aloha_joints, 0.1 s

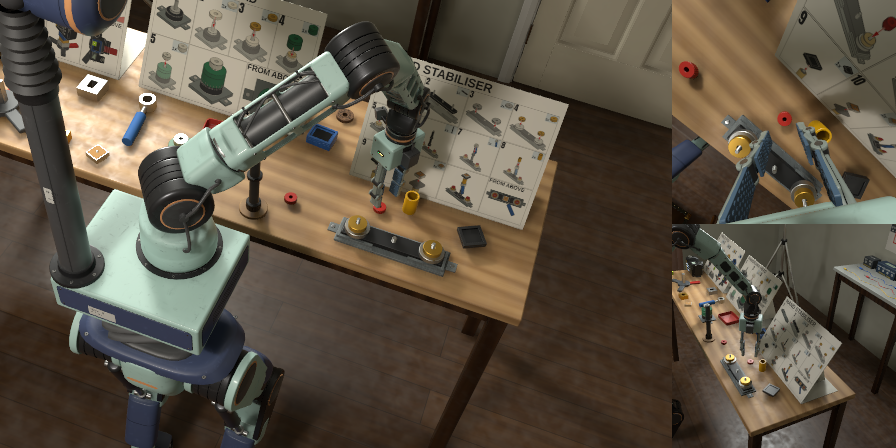R joints 53 50 26 99 -33 39 -68, 460 -281 78, 0 0 -100, 86 -51 0, 45. Torso joints 390. Base. Camera -749 -426 1425, 62 13 -77, 32 -94 11
[0.922, 0.877, 0.462, 1.720, -0.570, 0.683, -1.185, 0.33, 0.390, 0.000, 0.000, 0.000]

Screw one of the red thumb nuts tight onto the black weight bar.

[0.887, 0.915, 0.446, 1.696, -0.586, 0.665, -1.173, 0.33, 0.390, 0.000, 0.000, 0.000]
